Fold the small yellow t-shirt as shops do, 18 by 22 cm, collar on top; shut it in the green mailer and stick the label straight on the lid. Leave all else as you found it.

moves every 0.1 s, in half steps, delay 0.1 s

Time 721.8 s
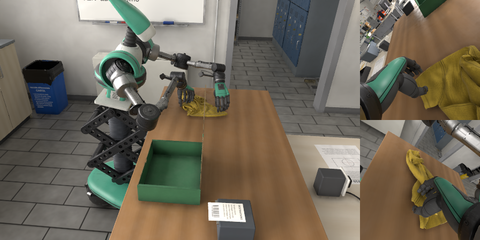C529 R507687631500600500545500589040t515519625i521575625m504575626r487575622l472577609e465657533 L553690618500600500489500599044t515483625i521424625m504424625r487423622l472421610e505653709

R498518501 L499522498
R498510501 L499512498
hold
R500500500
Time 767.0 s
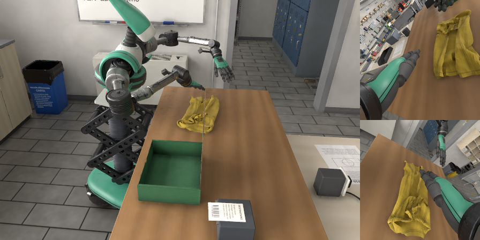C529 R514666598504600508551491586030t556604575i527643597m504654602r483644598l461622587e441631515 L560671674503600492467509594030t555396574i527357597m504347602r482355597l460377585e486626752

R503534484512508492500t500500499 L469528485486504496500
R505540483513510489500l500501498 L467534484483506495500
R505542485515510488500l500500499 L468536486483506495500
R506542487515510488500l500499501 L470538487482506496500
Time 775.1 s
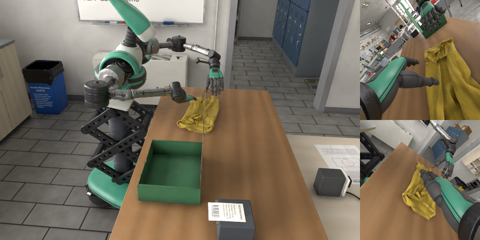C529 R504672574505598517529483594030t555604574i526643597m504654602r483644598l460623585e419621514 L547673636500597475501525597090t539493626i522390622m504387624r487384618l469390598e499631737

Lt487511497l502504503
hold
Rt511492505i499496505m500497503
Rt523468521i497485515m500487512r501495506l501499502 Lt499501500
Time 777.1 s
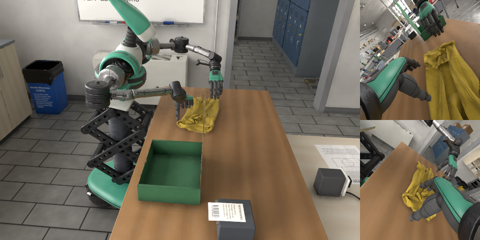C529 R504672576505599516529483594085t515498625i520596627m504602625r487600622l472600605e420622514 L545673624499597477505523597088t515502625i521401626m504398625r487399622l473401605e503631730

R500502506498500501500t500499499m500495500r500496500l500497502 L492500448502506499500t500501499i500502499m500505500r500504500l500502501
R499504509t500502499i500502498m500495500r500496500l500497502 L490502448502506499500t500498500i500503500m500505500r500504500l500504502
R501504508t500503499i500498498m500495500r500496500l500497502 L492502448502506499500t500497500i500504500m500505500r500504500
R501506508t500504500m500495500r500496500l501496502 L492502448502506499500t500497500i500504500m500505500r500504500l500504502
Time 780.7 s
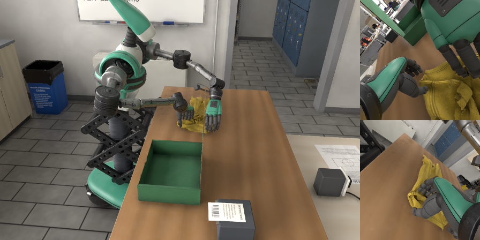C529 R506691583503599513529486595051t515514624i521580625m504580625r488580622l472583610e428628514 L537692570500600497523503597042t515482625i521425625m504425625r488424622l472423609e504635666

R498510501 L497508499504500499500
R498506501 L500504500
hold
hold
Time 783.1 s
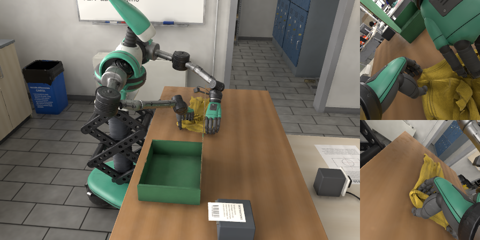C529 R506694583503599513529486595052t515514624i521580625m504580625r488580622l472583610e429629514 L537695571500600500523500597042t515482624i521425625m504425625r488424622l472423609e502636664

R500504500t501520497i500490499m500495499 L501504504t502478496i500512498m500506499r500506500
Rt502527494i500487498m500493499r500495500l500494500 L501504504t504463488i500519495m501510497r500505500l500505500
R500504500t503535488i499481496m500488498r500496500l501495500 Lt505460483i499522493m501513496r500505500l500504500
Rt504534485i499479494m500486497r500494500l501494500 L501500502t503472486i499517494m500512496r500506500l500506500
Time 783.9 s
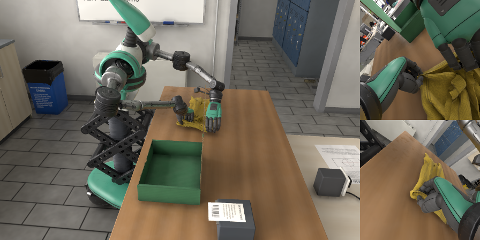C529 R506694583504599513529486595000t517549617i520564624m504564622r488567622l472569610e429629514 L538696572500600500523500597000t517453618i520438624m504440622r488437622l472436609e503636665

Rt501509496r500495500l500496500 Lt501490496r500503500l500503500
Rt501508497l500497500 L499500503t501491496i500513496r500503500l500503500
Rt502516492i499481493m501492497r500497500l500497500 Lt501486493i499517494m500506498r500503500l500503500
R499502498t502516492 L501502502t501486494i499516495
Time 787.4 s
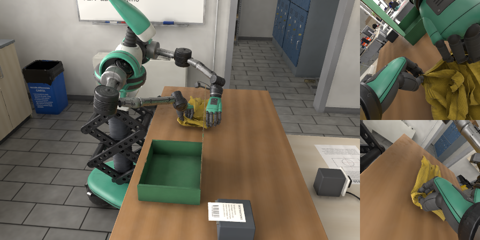C529 R505688583504599513529486595000t512551618i521560626m503560626r487553622l472554609e428628513 L538689574499600496523504597000t517451620i522440626m504445625r488450622l472448609e506633671

R500464511500498500500 L501462510494498502500
R499466509500498500500 L503464514494498502500
R501472508500496500500 L502468512494500502500
R501476508 L501472510496500501500
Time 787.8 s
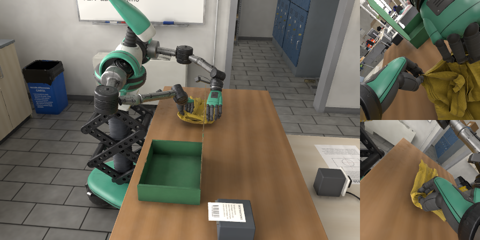C529 R505680585503599513527486595000t512551618i521560626m503560626r487553622l472554609e428627513 L538681576498600492522508597000t517451620i522440626m504445625r488450622l472448609e508630677

R501482508 L503480509
R500486506 L502484506498498501500
hold
hold
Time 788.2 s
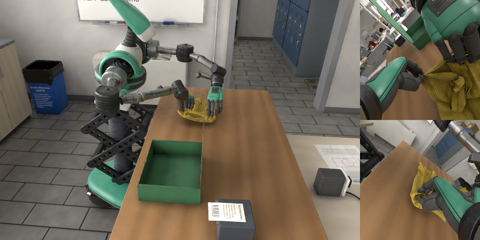C529 R506676587503599513526486595000t512551618i521560626m503560626r487553622l472554609e429627513 L539677578498599490521510597000t517451620i522440626m504445625r488450622l472448609e509629680

R500500500 L498500501
hold
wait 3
R501492504500498500500 L501492504
R503484508 L501484508499500498500
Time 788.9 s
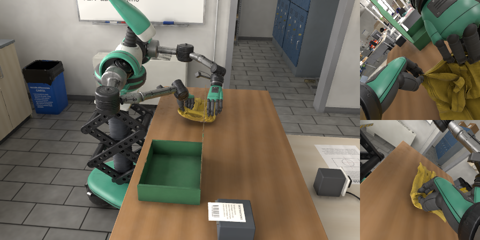C529 R506676587503599513526486596000t512551618i521560626m503560626r487553622l472554609e429627514 L539676578498599490521511597000t517451620i522440626m504445625r488450622l472448609e509629680

R502474512500498500500 L503474514e503480520
R501468516500496500500 L502466518497500499500
R503458520 L504458524497498497500
R506452523500496500500 L503454527497498497500
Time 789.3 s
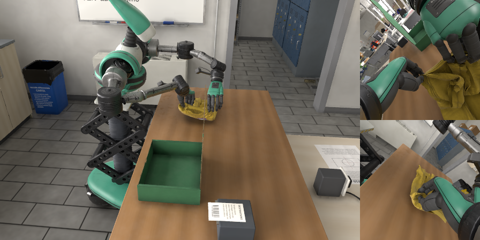C529 R506671590503599514524486596000t512551618i521560626m503560626r487553622l472554609e432628514 L539671581499599488521512597000t517451620i522440626m504445625r488450622l472448609e510626683

R505450528500494500500 L504450530499498496500
R505450528500494500500 L504450530499498496500
R505452528500494500500e535502505 L504450530497498497500
R504454528 L502452531497498497500
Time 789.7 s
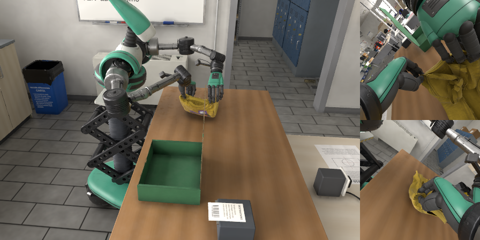C529 R507660595502599514520486597000t512551618i521560626m503560626r487553622l472554609e438631514 L540661587502599487519513597000t517451620i522440626m504445625r488450622l472448609e511622691

R504452530500496500500 L501454534499498496500e498474537
R502454531500496500500 L501454534499498496500e497472535
R502454531 L502454535e497476533
R502456531500498500500 L502456535499498498500e495480534
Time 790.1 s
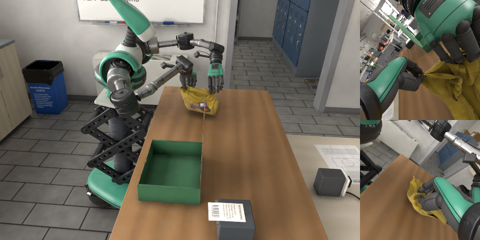C529 R508651602502599514517486598000t512551618i521560626m503560626r487553622l472554609e446631516 L541651594505599485518514597000t517451620i522440626m504445625r488450622l472448609e510617698

R503458533 L500456536499498496500
R502458537499498498500 L501458538
R502458537 L501458540501498496500
R502458537502498499500 L501460540
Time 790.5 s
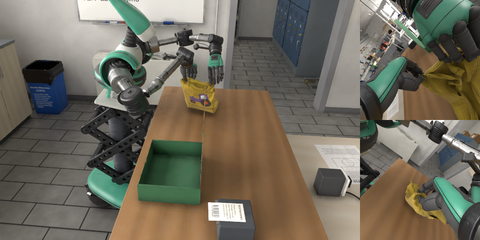C529 R508642609502599513516487598000t512551618i521560626m503560626r487553622l472554609e455631519 L542643601507599485518514597000t517451620i522440626m504445625r488450622l472448609e509613705

R502460537 L499458540501498497500
R501460538500498500500 L500458542499498498500
R501458538 L500458542499498496500e488482534
R501458538500498500500 L500460542e486478532
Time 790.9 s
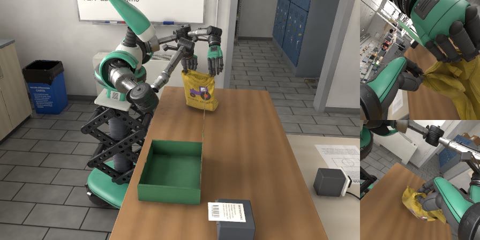C529 R509633616502599514515486598000t512551618i521560626m503560626r487553622l472554609e465629524 L542634610510598485516514598000t517451620i522440626m504445625r488450622l472448609e508610712

R501460538 L499458540501500496500e485480531
R500460536500498500500 L499460539501498496500
R500458536500498500500 L499460539
R500456536 L498458537499498498500
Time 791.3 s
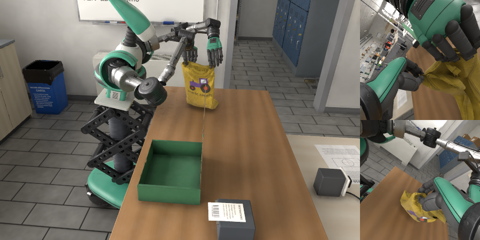C529 R509625624501599513514486598000t512551618i521560626m503560626r487553622l472554609e473625530 L542626618513598485515513598000t517451620i522440626m504445625r488450622l472448609e505606719

R499456534501498497500 L498456537499498496500
R499456532e524470526 L497454535
R498454530500498500500 L497454533501500496500
R498454530 L497454533
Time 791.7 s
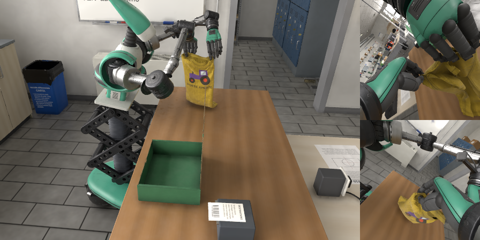C529 R509616631502599514512486598000t512551618i521560626m503560626r487553622l472554609e480620536 L542617626515598484515514598000t517451620i522440626m504445625r488450622l472448609e502604723

R497454528500498500500 L497454533499498498500
R497454528 L496454531499498498500e484482516
R495452529 L493452530499498496500
R493452530502498499500 L492452530501498496500
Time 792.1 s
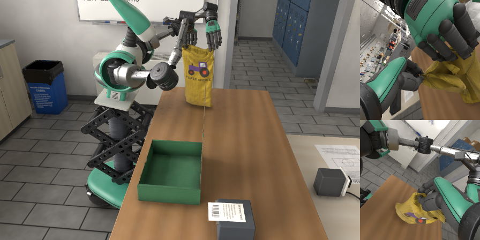C529 R508607637501599513511486598000t512551618i521560626m503560626r487553622l472554609e484613542 L542607632518597484514514598000t517451620i522440626m504445625r488450622l472448609e500601726

R493452528 L492452530
R494452525 L493450530499500498500
R494450525e507458532 L493450530499500496500
R492450526500498500500 L491450529499498496500
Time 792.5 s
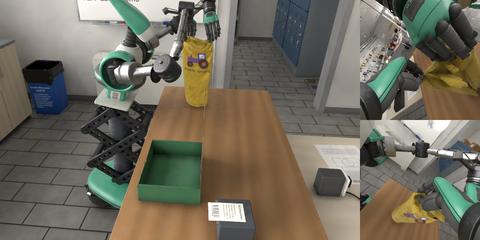C529 R507597643501599514510486598000t512551618i521560626m504560626r487553622l472554609e488607549 L541597638520597483514514598000t517451620i522440626m504445625r488450622l472448609e498598728

R490450527 L488450527501498496500
R491452524 L488452527
R493454522 L491456524499498498500
R493462517 L494462519499498498500
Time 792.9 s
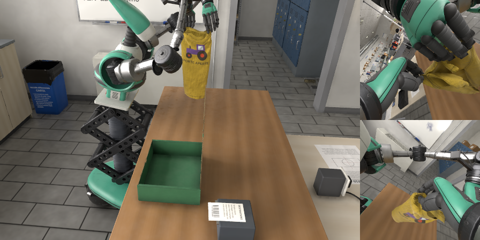C529 R505587648501599514509486599000t512551618i521560626m504560626r487553622l472554609e488599556 L539587644523596484513514598000t517451620i522440626m504445625r488450622l472448609e495594729

R495470515 L495472515
R497478510500498500500 L494478508501500497500e491486499
R498488505 L497488503
hold
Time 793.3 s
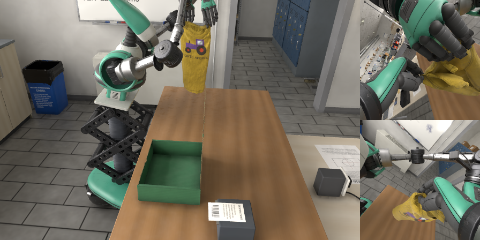C529 R505581651501599514509486599000t512551618i521560626m504560626r487553622l472554609e489595561 L538582647524596484513514598000t517451620i522440626m504445625r488450622l472448609e494592729

hold
hold
hold
hold
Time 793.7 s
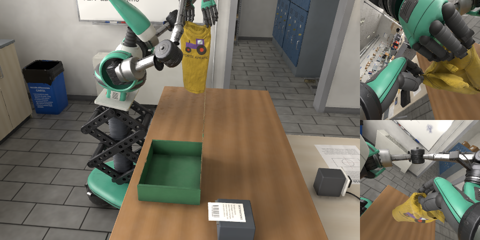C529 R505581651501599514509486599000t512551618i521560626m504560626r487553622l472554609e489595562 L538582647524596484513513598000t517451620i522440626m504445625r488450622l472448609e494591729

hold
hold
hold
hold
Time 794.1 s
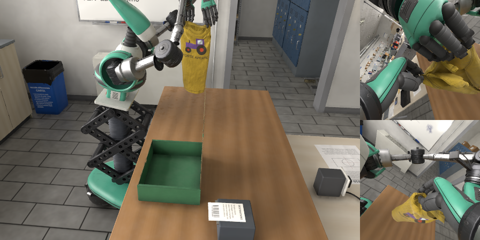C529 R505581651501599514509486599000t512551618i521560626m504560626r487553622l472554609e489595562 L538582647524596484513513598000t517451620i522440626m504445625r488450622l472448609e494591729

hold
hold
hold
hold
hold
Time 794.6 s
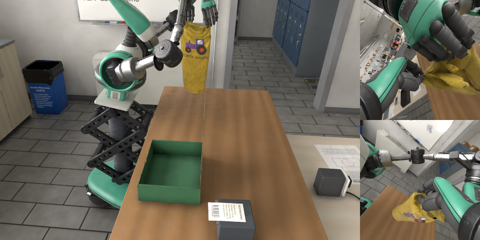C529 R505581651501599514509486599000t512551618i521560626m504560626r487553622l472554609e489595562 L538582647524596484513513598000t517451620i522440626m504445625r488450622l472448609e494591729

hold
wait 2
R498494501 L498494501
R498488501 L498488501
R498480501 L498480501
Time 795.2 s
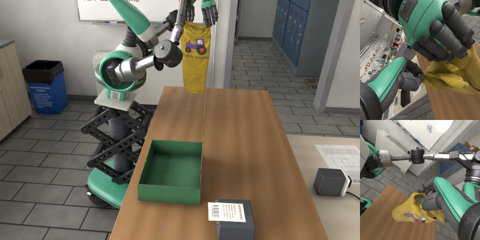C529 R505581651501599514509486599000t512551618i521560626m504560626r487553622l472554609e489594562 L538582647524596484513513598000t517451620i522440626m504445625r488450622l472448609e494591729

R498474501 L497476503
R498472501e491476510 L497474503
R496474501e490478508 L496474501
R498480501e494486508 L498478501
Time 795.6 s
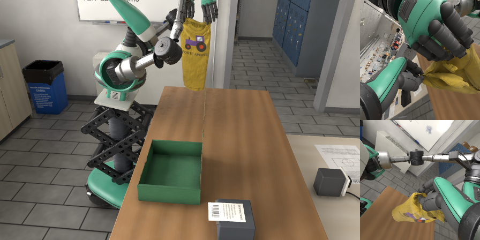C529 R504576651501599514509486599000t512551618i521560626m504560626r487553622l472554609e488591564 L538577647524596484512514598000t517451620i522440626m504445625r488450622l472448609e493589727

R498484501 L498484501
L500492500
hold
L498498501
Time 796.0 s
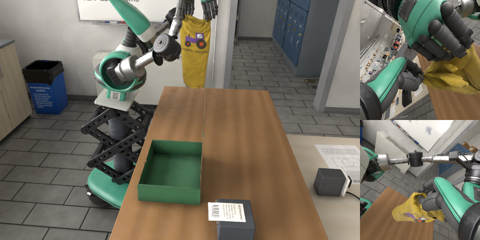C529 R504573651501599514509486599000t512551618i521560626m504560626r487553622l472554609e487589565 L538574647524596484513513598000t517451620i522440626m504445625r488450622l472448609e493587725

hold
hold
hold
hold
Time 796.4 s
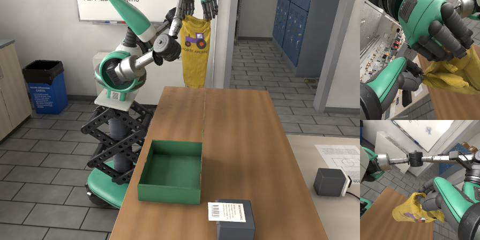C529 R504573651501599514509486599000t512551618i521560626m504560626r487553622l472554609e487589565 L537574647524596484513513598000t517451620i522440626m504445625r488450622l472448609e493587725

hold
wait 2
B500496500
B499491500
B499485500
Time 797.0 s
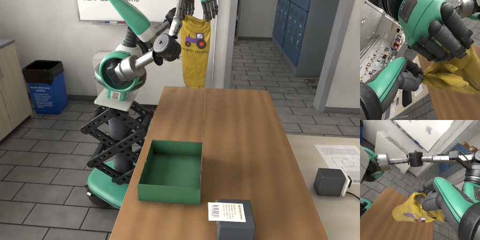C529 R504573651501599514509486599000t512551618i521560626m504560626r487553622l472554609e487589565 L538574647524596484513514598000t517451620i522440626m504445625r488450622l472448609e493587725

L497498492500500500500 B498479500
L498498494 B498473500
B497468501
B497463501
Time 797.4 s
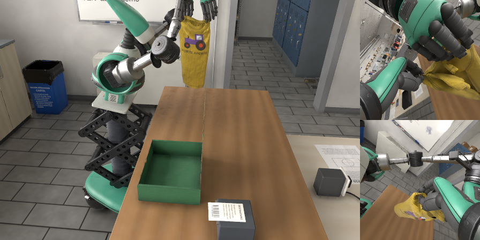C529 R502573642501599514509486599000t512551618i521560626m504560626r487553622l472554609e485589557 L536574638524596483512514598000t517451620i522440626m504445625r488450622l472448609e492587717

R499498498 B496458501
B496453500
B496449500
B496445501
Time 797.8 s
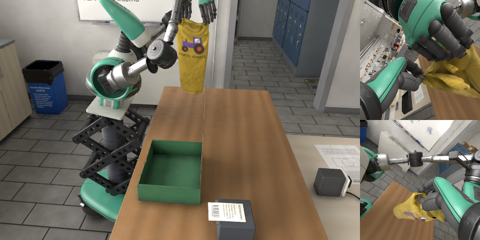C529 R499573624501599514508486599000t512551618i521560626m504560626r487553622l472554609e483589541 L533574621524596483512514598000t517451620i522440626m504445625r488450622l472448609e488587700

B495442501
B495439501
B495437500
B495435501
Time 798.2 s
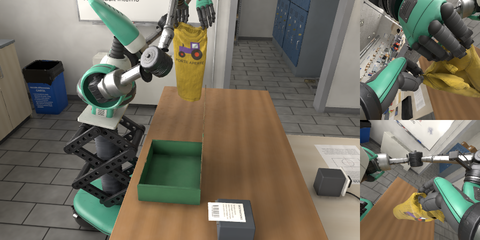C529 R495573600501599514508486599000t512551618i521560626m504560626r487553622l472554609e479589517 L528574597524596484512514598000t517451620i522440626m504445625r488450622l472448609e484587677

B494433501
B494432501
B494431500
B495431501
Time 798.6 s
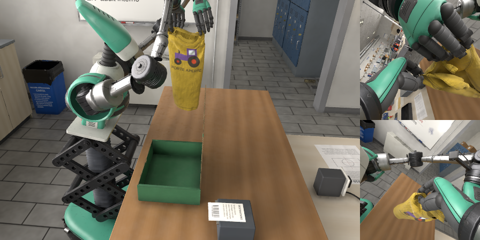C529 R490573573501599514508486599000t512551618i521560626m504560626r487553622l472554609e474589490 L524574569524596484512514598000t517451620i522440626m504445625r488450622l472448609e479587650

B495432501
B495434501
B494435500
B494437501
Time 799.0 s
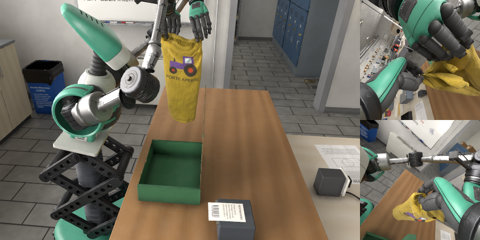C529 R486573545501599514508486599000t512551618i521560626m504560626r487553622l472554609e470589462 L519574541524596484512514598000t517451620i522440626m504445625r488450622l472448609e475587622

B495440501
B496443501
B496446500
B496450500
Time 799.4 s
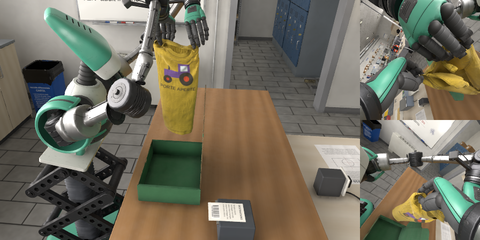C529 R481573521501599514508486599000t512551618i521560626m504560626r487553622l472554609e466589438 L515574517525596484511514598000t517451620i522440626m504445625r488450622l472448609e470587598

B496455500
B496460501
B497464501
B497469501
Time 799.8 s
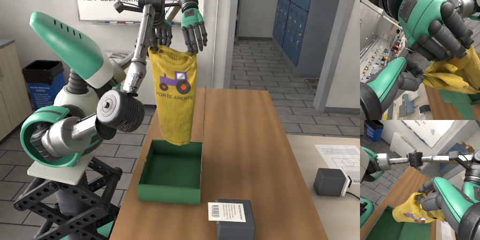C529 R478573503501599514507486599000t512551618i521560626m504560626r487553622l472554609e462589419 L512574499524596484511514598000t517451620i522440626m504445625r488450622l472448609e467587579

B498475500
B498481500
B499487500
B499492500
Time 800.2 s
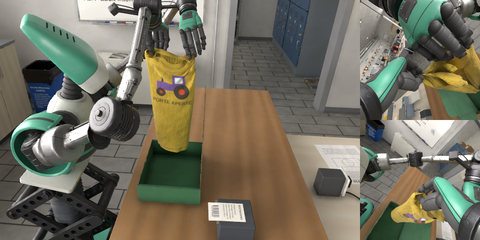C529 R477573493500599514507486599000t512551618i521560626m504560626r487553622l472554609e461589408 L510574490524596484511513598000t517451620i522440626m504445625r488450622l472448609e465587568

hold
hold
hold
hold
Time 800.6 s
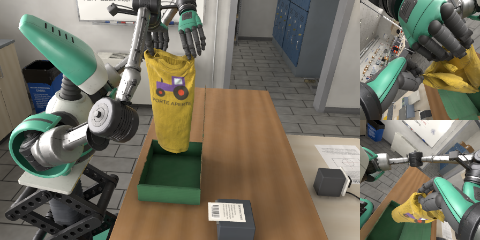C529 R476573492501599514507486599000t512551618i521560626m504560626r487553622l472554609e460589406 L510574489524596484511514598000t517451620i522440626m504445625r488450622l472448609e464587566

hold
hold
hold
hold
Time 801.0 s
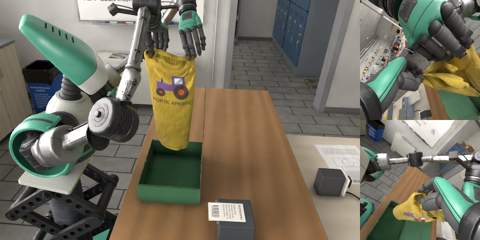C529 R476573492500599514507486599000t512551618i521560626m504560626r487553622l472554609e460589406 L510574489524596484511514598000t517451620i522440626m504445625r488450622l472448609e464587566

hold
hold
hold
hold
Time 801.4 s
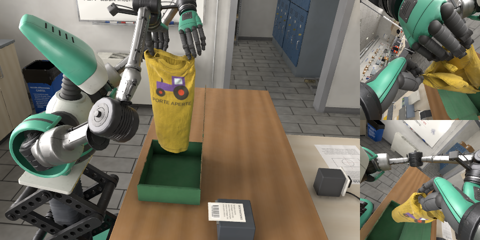C529 R476573492500599514507486599000t512551618i521560626m504560626r487553622l472554609e460589406 L510574489524596484511514598000t517451620i522440626m504445625r488450622l472448609e464587566

hold
hold
hold
hold
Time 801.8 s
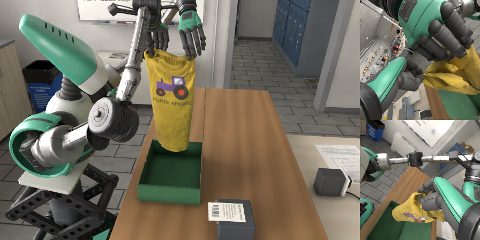C529 R476573492500599514507486599000t512551618i521560626m504560626r487553622l472554609e460589406 L510574489524596484511514598000t517451620i522440626m504445625r488450622l472448609e464587566

hold
hold
hold
hold
hold
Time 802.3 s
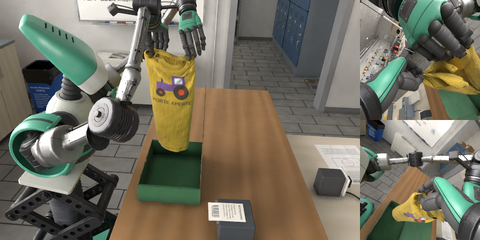C529 R476573492500599514507486599000t512551618i521560626m504560626r487553622l472554609e460589406 L510574489524596484511514598000t517451620i522440626m504445625r488450622l472448609e464587566

hold
hold
R501504508 L500504506
R500508517 L499508515
R501514527 L501514527
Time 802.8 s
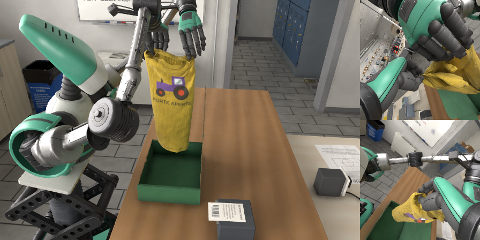C529 R477573493500599514507486599000t512551618i521560626m504560626r487553622l472554609e460589406 L510574489525596484511514598000t517451620i522440626m504445625r488450622l472448609e464587566

R501520534 L502518535
R501528538500502500500 L502526537500502500500
R501532538 L502532535
R501536527 L501536527
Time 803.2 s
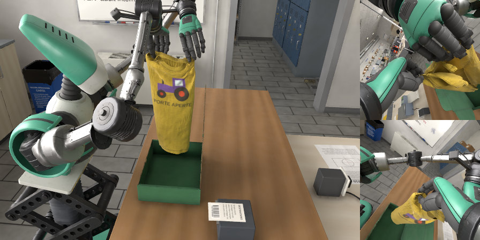C529 R477578500500599514508486599000t512551618i521560626m504560626r487553622l472554609e462590409 L510579496525596484512514598000t517451620i522440626m504445625r488450622l472448609e464591572

R500538517 L500538517
R500542506 L500542506e492520526
R500546500 L500546500
R499550496e504524475 L499550498
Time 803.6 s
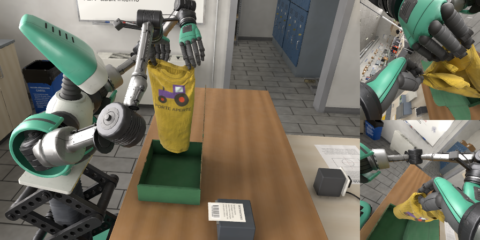C529 R477587504501599514508486599000t512551618i521560626m504560626r487553622l472554609e464594409 L510587500525596484512514598000t517451620i522440626m504445625r488450622l472448609e463597578

R499552496e503526473 L501552497
R497552497e502524474 L501552496
R496548495e502526476 L500548494
R498546488 L499546490
